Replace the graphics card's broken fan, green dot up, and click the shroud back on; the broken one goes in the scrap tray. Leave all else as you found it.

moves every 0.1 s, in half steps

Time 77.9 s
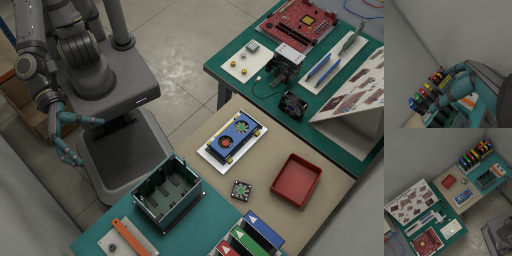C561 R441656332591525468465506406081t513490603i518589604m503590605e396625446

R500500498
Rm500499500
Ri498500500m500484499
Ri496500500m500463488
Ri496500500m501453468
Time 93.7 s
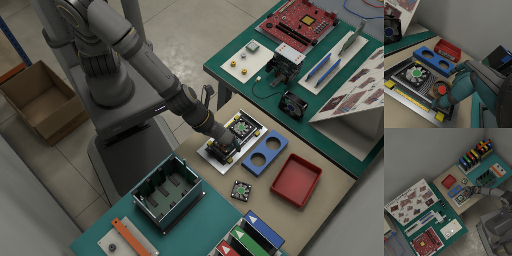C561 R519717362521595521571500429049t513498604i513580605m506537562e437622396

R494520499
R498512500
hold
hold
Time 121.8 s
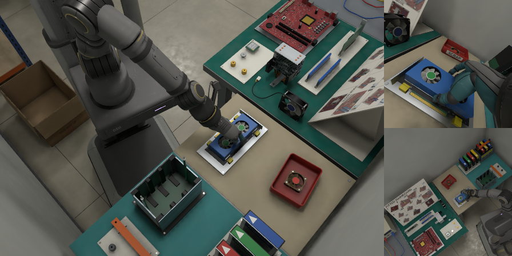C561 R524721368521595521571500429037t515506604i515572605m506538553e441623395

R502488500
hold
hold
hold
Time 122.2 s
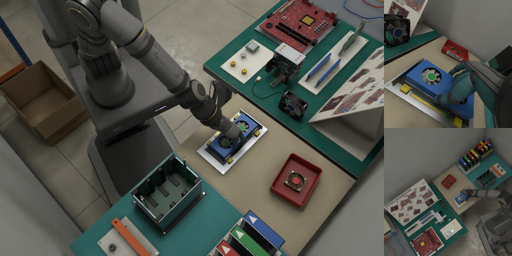C561 R524721368521595521570500429037t513506604i514571605m506538553e442623397

hold
hold
R498496498t504530495i502473495
R498498498t501510500i500491500
Rt500499500i500501500
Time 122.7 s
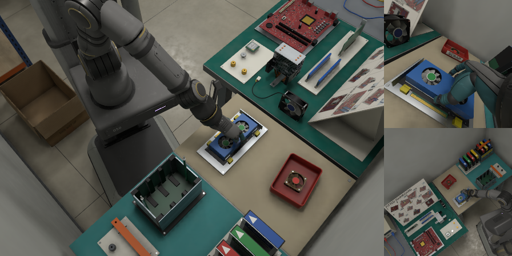C561 R524721368521595521570500429038t512505604i513572605m506538553e442623397

Rt500499500
R498494500t500499500i500502500
R498488500t500499500i500502500e506496525
R498478500t500495499i500506500m500500501e506492546
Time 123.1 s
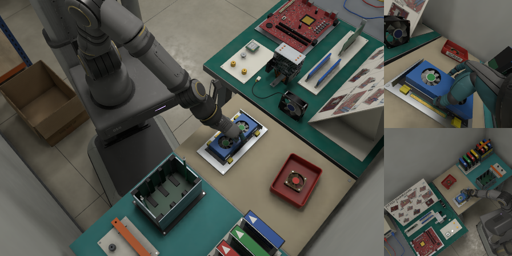C561 R524720368521595521570500429042t512502604i513574605m506538553e442622398

R498464500t500491500i500510500m500499504e501490555
R494448501t500490500i500512499m500498506e485488554
R487432504t501494500i500506499m500499506
R478420508t501499500m500500505
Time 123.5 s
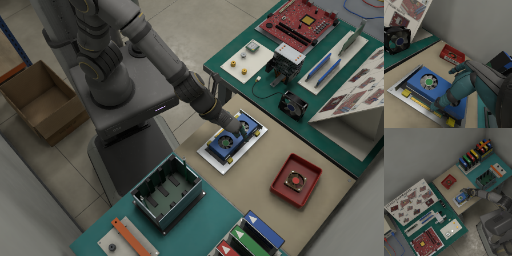C561 R524713369521595521571500429057t512492604i513586605m506536559e440621406

R470412511502502500500
R465414512
R464420510m500500501
R470434509
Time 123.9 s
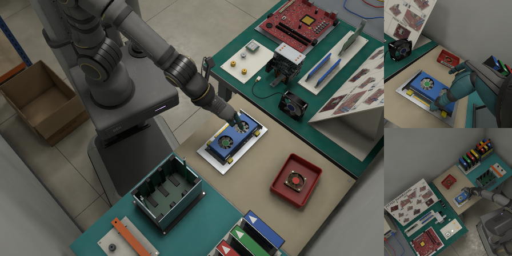C561 R518699371522595522570500429056t513493604i513586605m506537562e429619412

R477450506
R487468504
hold
hold
